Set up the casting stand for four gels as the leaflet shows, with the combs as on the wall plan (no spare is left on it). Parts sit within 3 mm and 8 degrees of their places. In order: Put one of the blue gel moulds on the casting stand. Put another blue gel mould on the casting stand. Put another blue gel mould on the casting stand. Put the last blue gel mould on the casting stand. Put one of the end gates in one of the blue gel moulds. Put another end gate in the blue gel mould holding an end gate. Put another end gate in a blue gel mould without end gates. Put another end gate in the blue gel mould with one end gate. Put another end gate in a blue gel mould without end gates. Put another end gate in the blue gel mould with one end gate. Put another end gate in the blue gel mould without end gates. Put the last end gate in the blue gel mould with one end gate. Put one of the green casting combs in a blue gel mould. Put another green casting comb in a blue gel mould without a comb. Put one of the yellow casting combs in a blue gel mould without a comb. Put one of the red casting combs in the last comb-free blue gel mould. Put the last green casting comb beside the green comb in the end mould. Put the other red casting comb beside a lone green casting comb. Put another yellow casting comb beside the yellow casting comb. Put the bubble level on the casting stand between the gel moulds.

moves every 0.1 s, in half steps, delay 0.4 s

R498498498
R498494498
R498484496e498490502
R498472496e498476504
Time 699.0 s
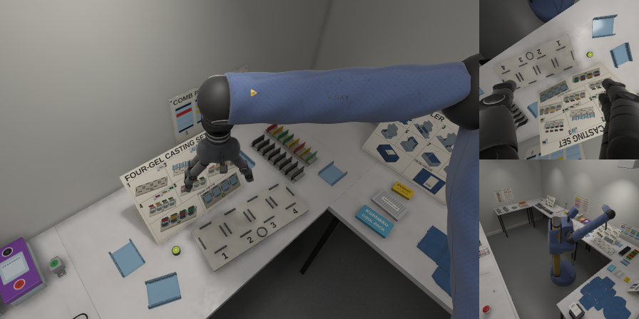C550 R493667372500600500401500485153t500408677i515590678m485590678e599562341

R498460498e498466504
R498452498e498460500
R498448498e498460500
R498454498e498462502
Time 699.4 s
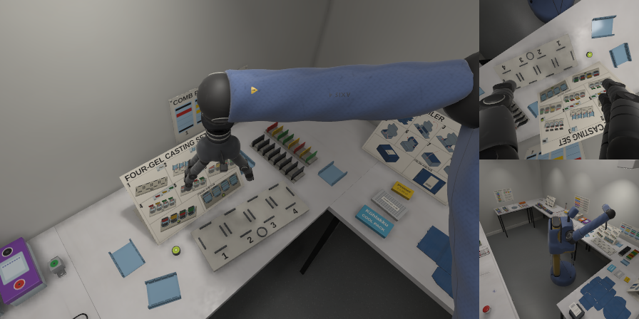C550 R493663372500600500401500485153t500408677i515590678m485590678e599559340

R498460498e498464504
R498460496e498464504
R498458496e498464504
R498458498e498464504
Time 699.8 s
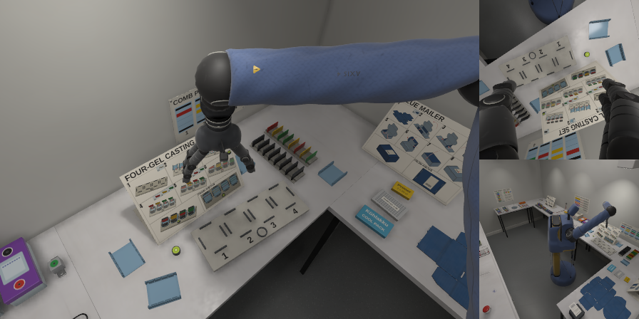C550 R493653372500600500401500485153t500408677i515590678m485590678e599549340

R496456498e496462502
R496458498e496464502
R498462496e498466504
R498460496e500466504
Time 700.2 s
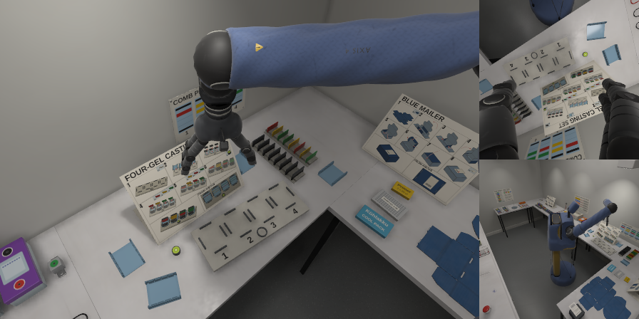C550 R493644372500600500401500485153t500408677i515590678m485590678e599540340

R498458498e498464504
R498462498e498466506
R498470496e497470508
R498482496e498482506
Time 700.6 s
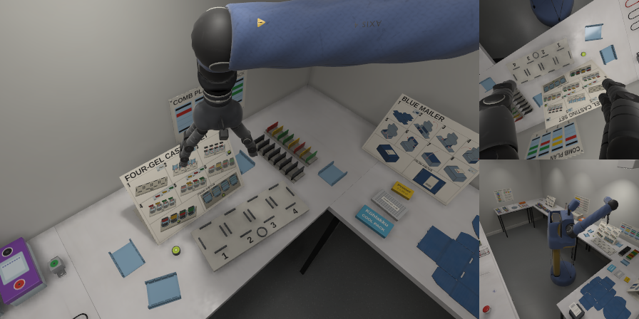C550 R493634372500600500401500485153t500408677i515590678m485590678e599532340

R498494498
hold
hold
hold
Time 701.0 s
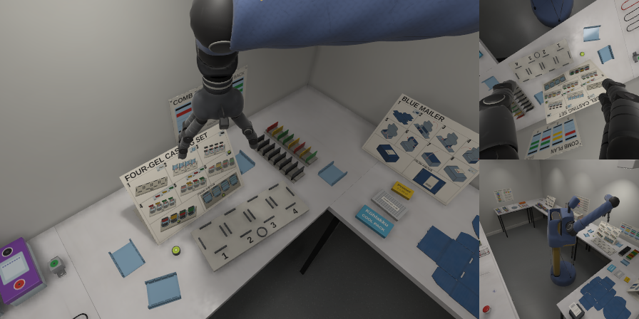C550 R493629372500600500401500485153t500408677i515590678m485590678e599524341

hold
B499503504
B496514516
B492527531
B487539545
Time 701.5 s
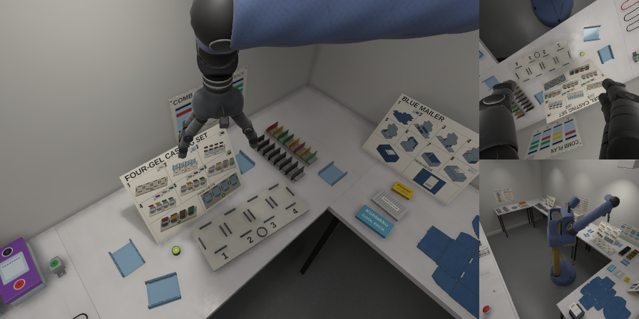C550 R493629372500600500401500485153t500408677i515590678m485590678e599525341

B484548556
B482553561
B482553562
B483549558
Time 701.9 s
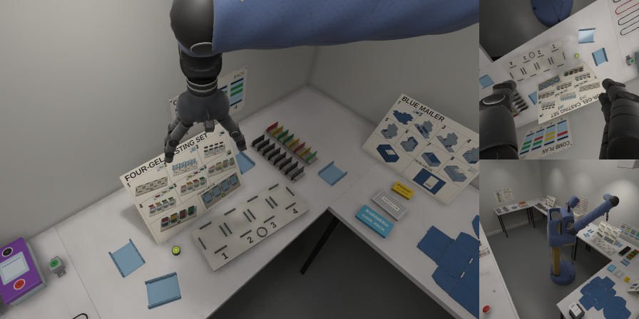C550 R476629365499600500402499478153t500408677i515590678m485590678e575525339

B486542549
B490531535
B495517519
hold
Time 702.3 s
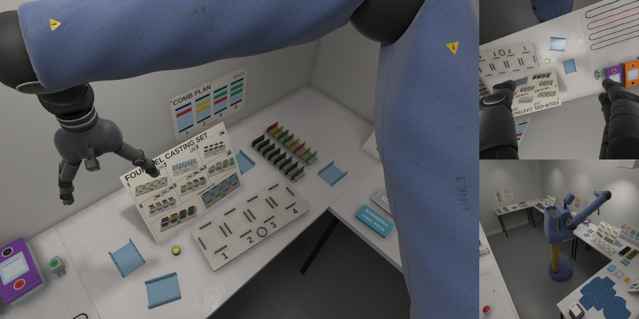C550 R420629331500600500409500459153t500408677i515590678m485590678e531524329

hold
hold
hold
hold
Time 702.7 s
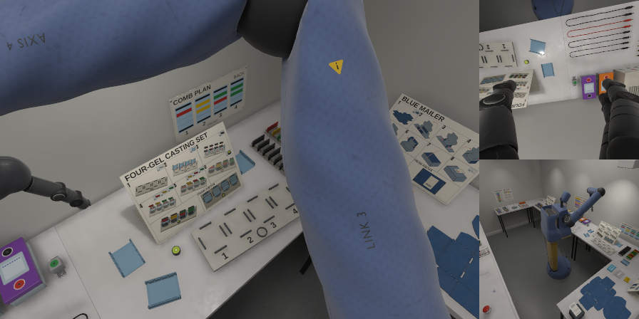C550 R404629317500600500412500452153t500408677i515590678m485590678e515525324

hold
hold
hold
R502520502t500504500i500496500m500496500
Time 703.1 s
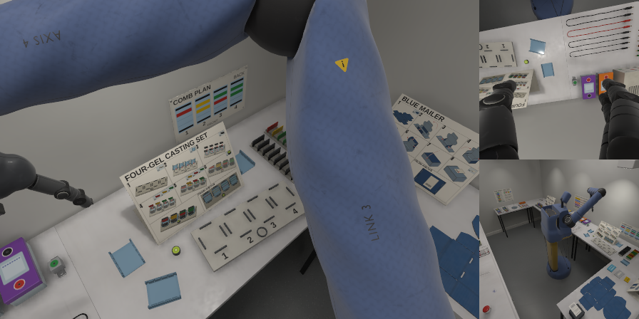C550 R405629318500600500412499452153t500408677i515590678m485590678e515525323

R502546504500498500500t500512500i500488500m500488500
R503574510500496500500t500512500
R505594514500494500500t500510499i500490499m500490499e491550537
R507606517500494500500t500507499i500489499m500489499e489554539
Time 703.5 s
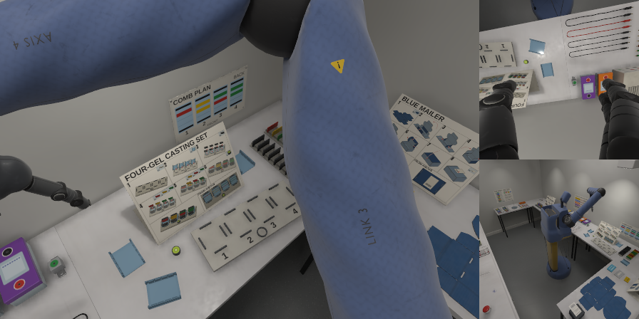C550 R405630318500600500412500452153t500408677i515590678m485590678e515526325

R509608517502494500500t500506500i500489500m500489500e489560541
R509610519502492500500t500506500i500488500m500488500e487564539
R509612517500492502500t500507500i500487500m500487500e487564537
R509612517500492502500t500507500i500488500m500488500e487564535
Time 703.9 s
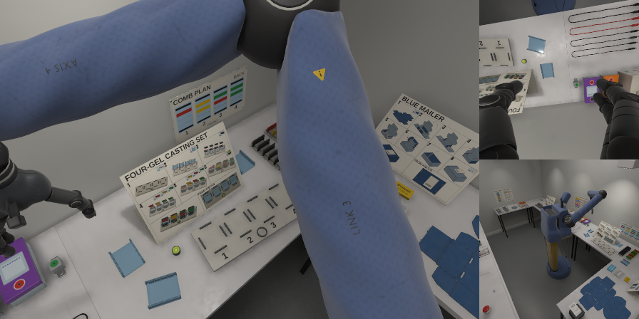C550 R406648321500600499414500449131t500423677i515576678m485576678e512536332

R509612519502492500500t500508500i500495500m500495500
R507610519502494500500t500508500i500495500m500495500
R507610519500494502500t500509500e486572531
R509610519500492502500t500498500i500499500m500499500e486570527
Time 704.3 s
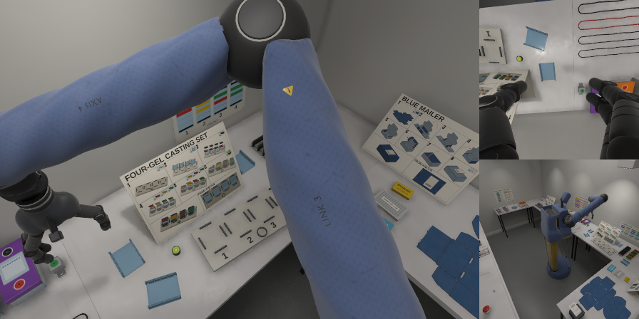C550 R408674326500600499417500445107t500431677i515560678m485560678e509549340

R511610519502492502500t500505500i500493500m500493500e484572523
R510604525502494500500t500502500i500499500m500499500e486570521
R512594529502494500500t500506500e490566519
R514578529502494502500t500504500i500498500m500498500e499556518
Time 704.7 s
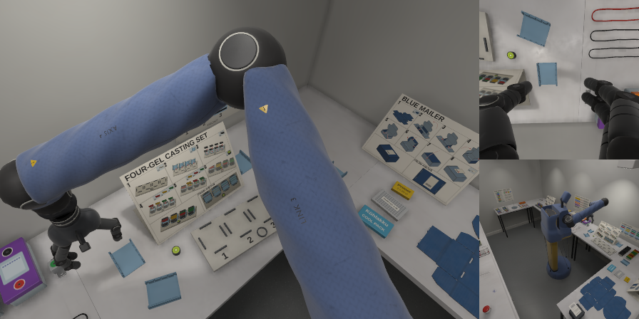C550 R410699331500600499420500440092t500440677i515554678m485554678e505565346

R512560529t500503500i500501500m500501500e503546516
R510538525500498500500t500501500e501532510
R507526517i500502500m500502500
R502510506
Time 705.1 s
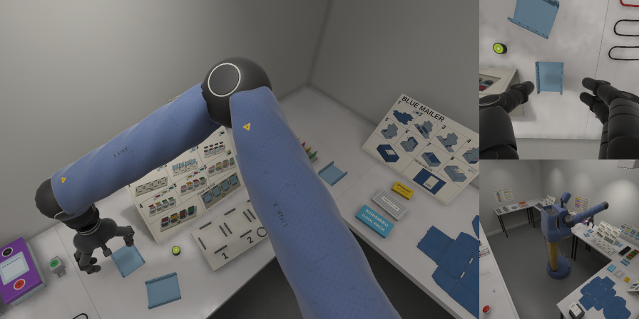C550 R412723338501600500423500436087t500443677i515552678m485552678e503578350

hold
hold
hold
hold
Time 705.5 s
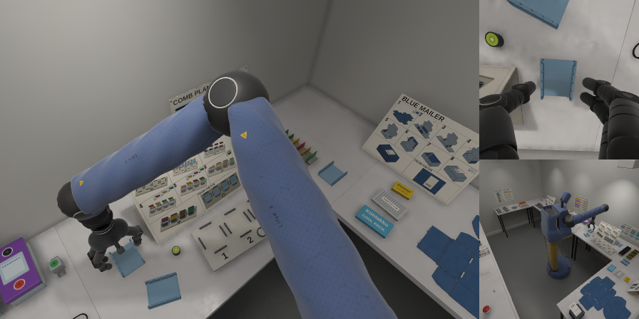C550 R414731343500600499424500435086t500445677i515553678m485553678e504583352

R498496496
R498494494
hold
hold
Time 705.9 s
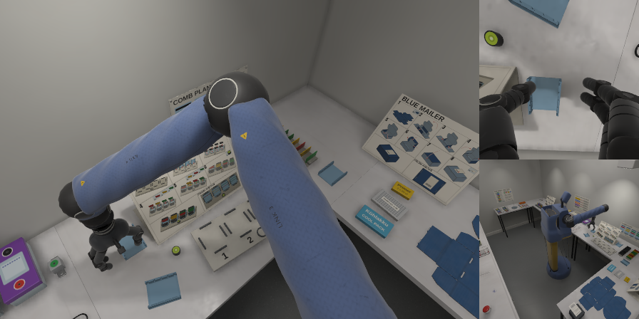C550 R414731343500600500424500435086t500445677i515553678m485553678e504583352

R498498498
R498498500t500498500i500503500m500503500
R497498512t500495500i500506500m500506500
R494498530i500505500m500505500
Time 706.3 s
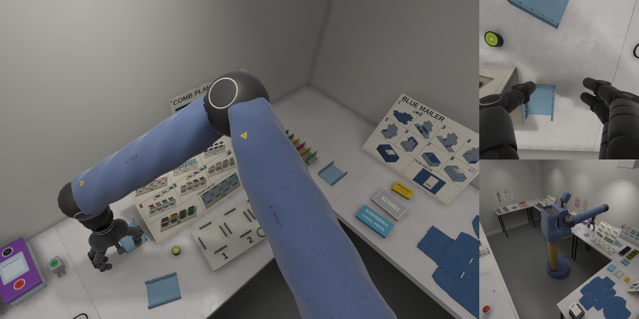C550 R414731343500600500424500435086t500445677i515553678m485553678e504582352

R490498551502502500500e509534513
R488502571e515544517
R490510571500502500500e505536510
R491518560e488528501
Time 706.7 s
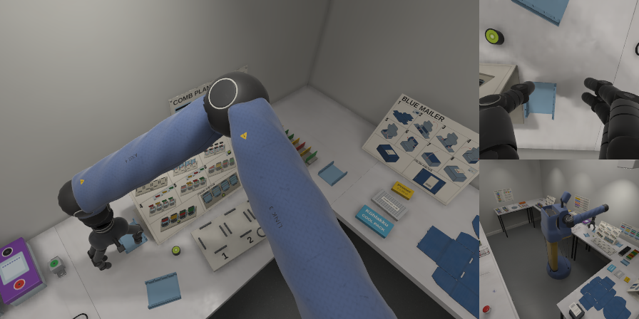C550 R413731346500600500424500435094t500441677i515557678m485557678e504583352

R493530536e488532501
R497538510e492536503
R498534498e494536504
R498524498e502536506
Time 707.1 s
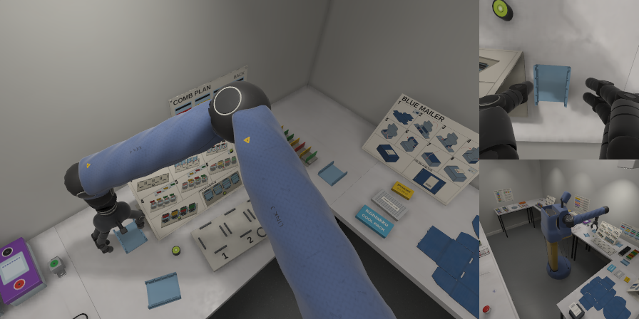C550 R411733361500600499423500436096t500440677i515558678m485558678e505590354

R500512498
hold
hold
R498498496
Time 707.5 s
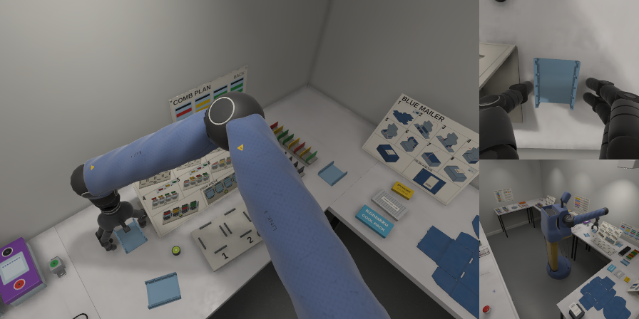C550 R411741363500600500423500436096t500440677i515558678m485558678e504597355

hold
hold
Rt500508500i500493500m500493500
Rt500502500i500499500m500499500
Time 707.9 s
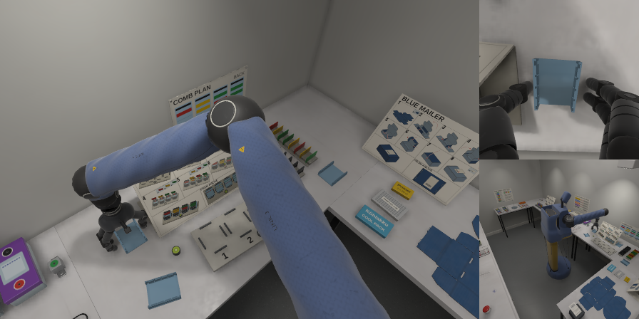C550 R411742363500600500423500436096t500440677i515558678m485558678e504598355

Rt500505500i500497500m500497500
Rt500509499i500493500m500493500
Rt500499500i500498500m500498500
Rt500504500i500495500m500495500
Ri500499500m500499500
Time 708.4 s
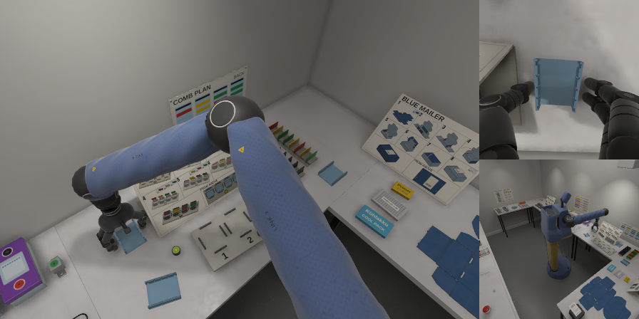C550 R411742363500600500423500436089t500444677i515555678m485555678e504598355

Rt500508500i500495500m500495500
Rt500512499i500492500m500492500
Rt500513498i500490499m500490499
Rt500513498i500489499m500489499
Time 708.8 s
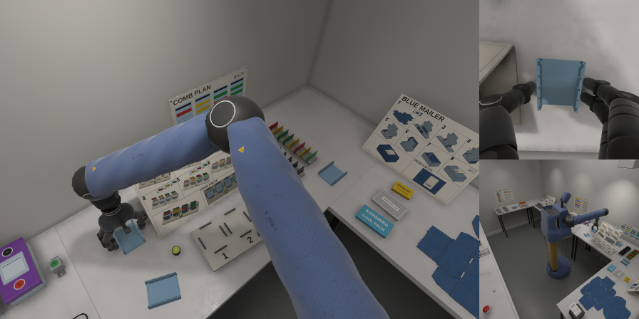C550 R411742363500600500423500436080t500448677i515551678m485551678e504598355

hold
R498492496
R493480491
R483472485
R476472478
R472478472
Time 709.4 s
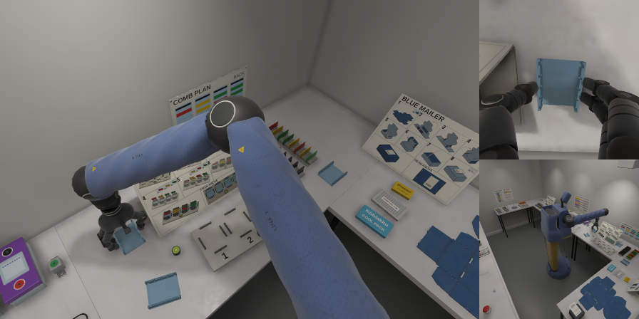C550 R411741363500600500423500436077t500451677i515550678m485550678e504598355

R474480468
R489478457e489490493
R517472439e512476501
R544466427e535474511
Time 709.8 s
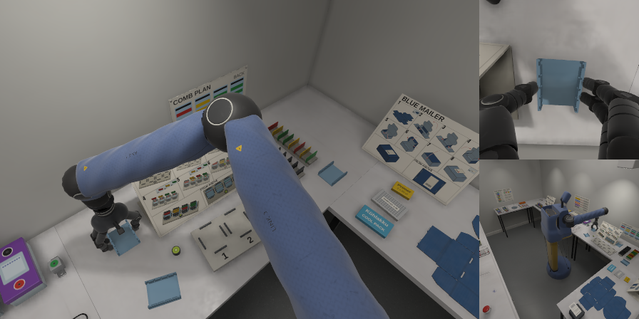C550 R406736359500600500423500436077t500451677i515550678m485550678e501595353

R566466423e551474516
R580470422e561476519
R584470426498502500500e561478517
R589472435e567478517
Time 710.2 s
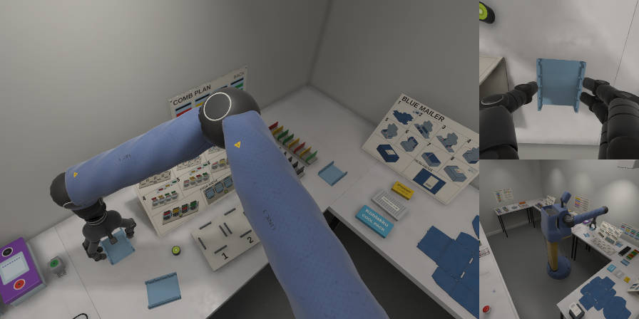C550 R409731347500600501423500436077t500451677i515550678m485550678e504590353

R598474452e577480518
R606476472498502498500e591482519
R613482497e601486518
R611486521e611488517
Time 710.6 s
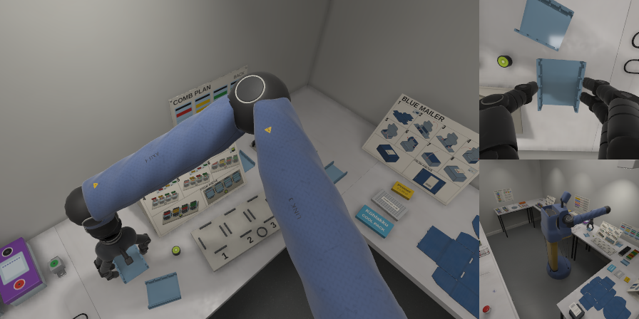C550 R428725331499600501423500437077t500451677i515550678m485550678e518583357

R607488539498502498500e615492513
R602492550e616498509
R596494558500502498500e610498503
R591498565e606500498
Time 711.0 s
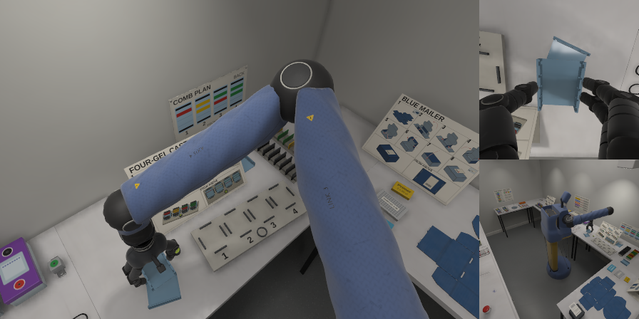C550 R452721330499600500422499437077t500451677i515550678m485550678e540579361

R589498567500502498500e605506496
R589496569500504498500e603504492
R589498569e597504488
R589498569502502498500e596504483
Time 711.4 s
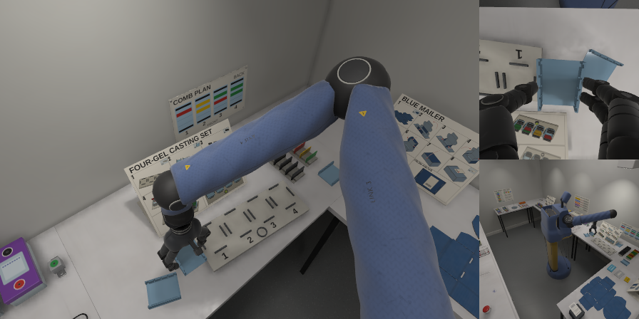C550 R474720343499600500421499438077t500451677i515550678m485550678e565578361

R589496571e590508481
R587496569500502498500e586510481
R587498571e592534481
R587496571502502500500e602568480
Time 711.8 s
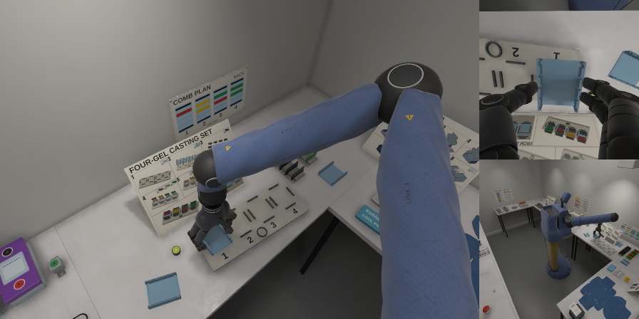C550 R495720360499600500420499440077t500451677i515550678m485550678e588579358

R589498569502504498500e594562477
R591498569e572532476
R587496569502502498500e558524476
R585496569e560538477
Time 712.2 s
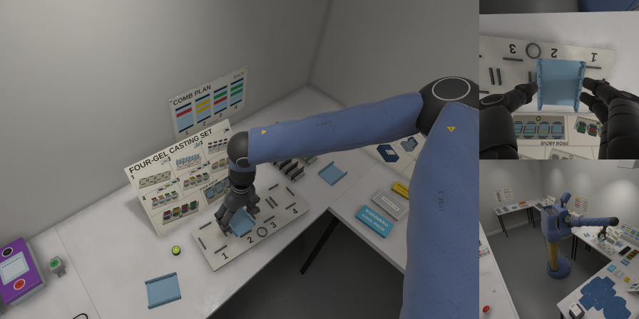C550 R514720376499600499419499441077t500451677i515550678m485550678e610587354

R587498569502502498500e552534478
R587502569e542518479
R583508567502502500500e529514484
R566522553
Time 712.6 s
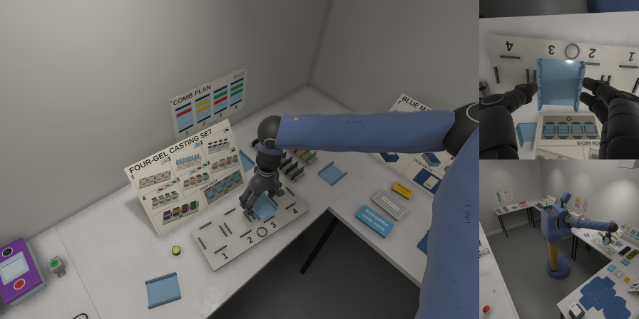C550 R537721394499600499418499443077t500451677i515550678m485550678e625594348

R540540531502502498500
R515548511e493538509
R502540502e500540506
R500524498
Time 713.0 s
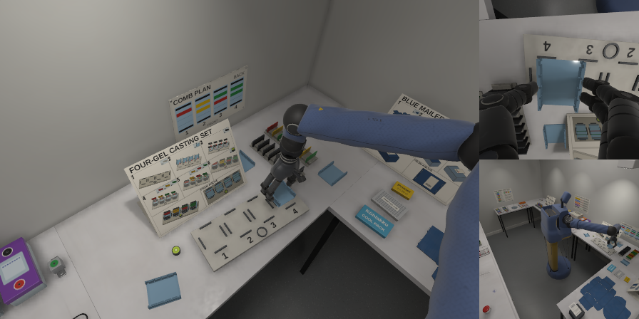C550 R553724407499600499418499443077t500451677i515550678m485550678e633598344

hold
R498498496
hold
hold
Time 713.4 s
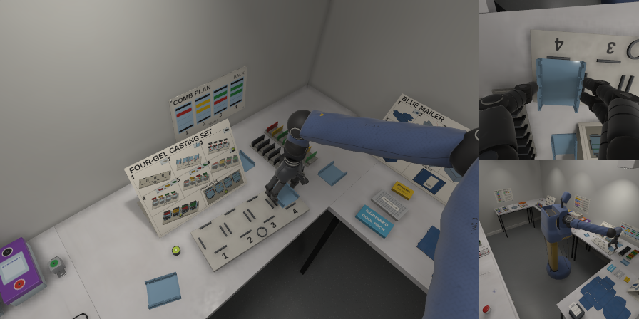C550 R555733409500600500417500444077t500451677i515550678m485550678e633604345

hold
R500502500
R502506504
R504508504
R502510502
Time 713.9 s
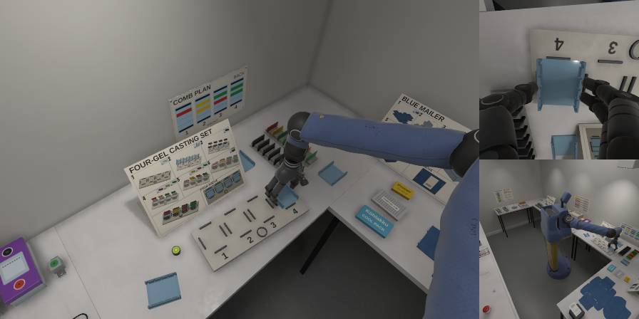C550 R555733409500600500417500444077t500451677i515550678m485550678e633604345

R500510498
R498508498
hold
hold
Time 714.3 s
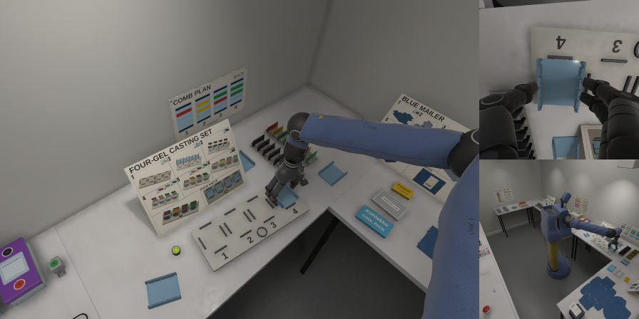C550 R556736410500600500417500444077t500451677i515550678m485550678e632605346

hold
R500498496t500509499i500492499m500492499
Rt500503500i500497500m500497500
Rt500499500i500501500m500501500
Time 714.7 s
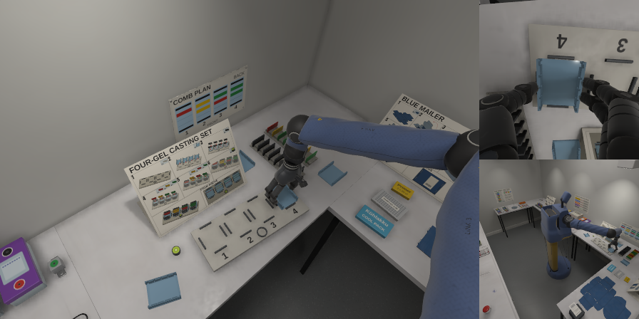C550 R556738410500600500417500444077t500450677i515550678m485550678e631606346

Rt500498500i500502500m500502500
Rt500497500i500504500m500504500
hold
Rt500497500i500502500m500502500
Rt500498500
R498492498
R498476498
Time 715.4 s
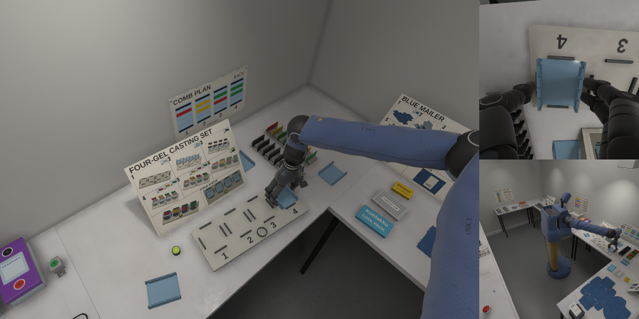C550 R556738410500600500417500444085t500446677i515554678m485554678e632606346

R502456498
R514434505500510500500
R529424514500524500500e519482485
R556444528500542500500e519488485
R579472540500558500500e521502486
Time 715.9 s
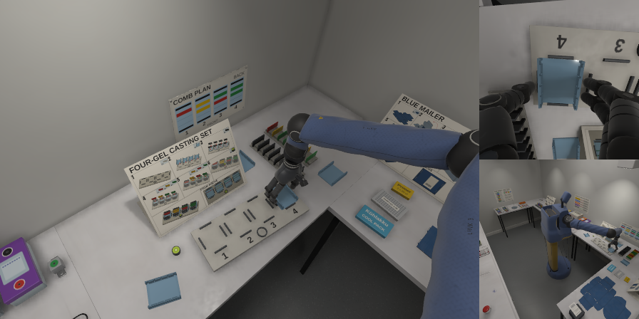C550 R557731410500600500417500445086t500445677i515554678m485554678e633605345

R589488547500564498500
R591496547500564498500
R589498545500564498500
R589496545500564498500e506512496
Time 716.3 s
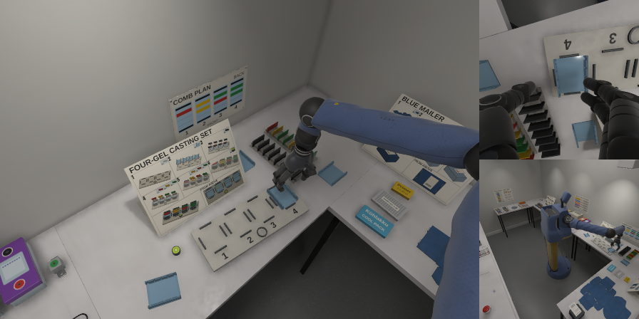C550 R568722416499600500404499472087t500445677i515554678m485554678e639602340

R589498545502564498500e500506500
R587502545502562498500
R585510543500562498500
R579522540500558498500
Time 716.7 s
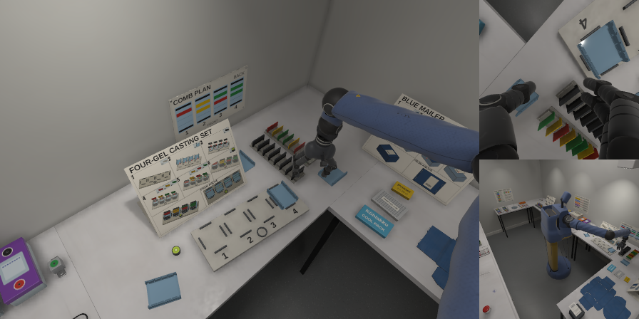C550 R591722429499600499404500528087t500445677i515554678m485554678e643605338

R562530533502548498500
R546530524502536498500
R531522512502520498500
R519514508502508498500
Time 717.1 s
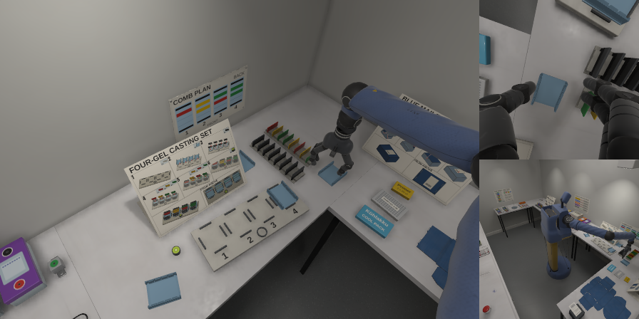C550 R608725438499600499423500564087t500445677i515554678m485554678e642608339

hold
R500498498
hold
hold
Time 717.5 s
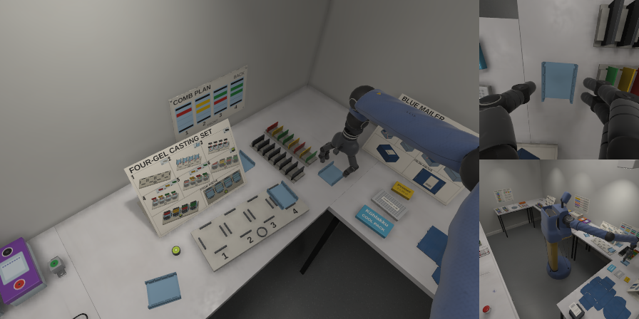C550 R616731442500600499436500577087t500445677i515554678m485554678e640612340

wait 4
R500510500t500495500i500505500m500505500
R502526502
R504534502e478516518
R502536500e479516516
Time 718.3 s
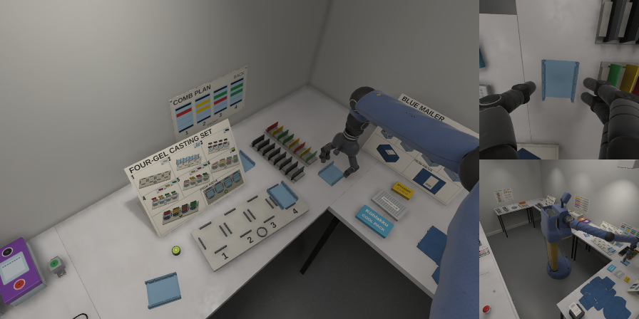C550 R616731442500600500436500577087t500445677i515554678m485554678e640612340

R498530498
R500520496
hold
R500498496
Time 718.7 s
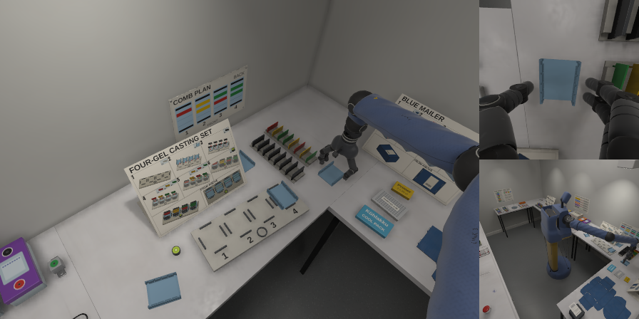C550 R616739444500600500436500577096t500440677i515558678m485558678e637614342

R498496496
hold
Rt500505500i500496500m500496500
Rt500512500i500488500m500488500
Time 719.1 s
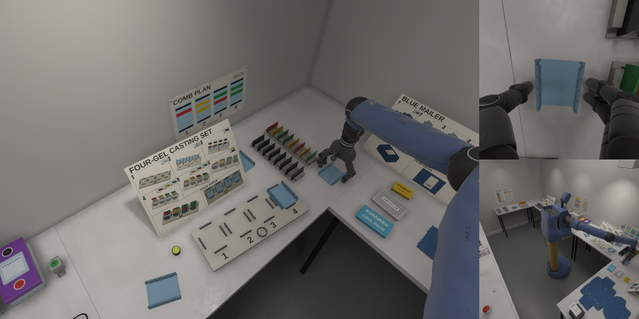C550 R617742443500600500436500577096t500440677i515558678m485558678e637615343

Rt500504500i500497500m500497500
Rt500501500i500498500m500498500
Rt500500499i500499500m500499500
Rt500506500i500494500m500494500
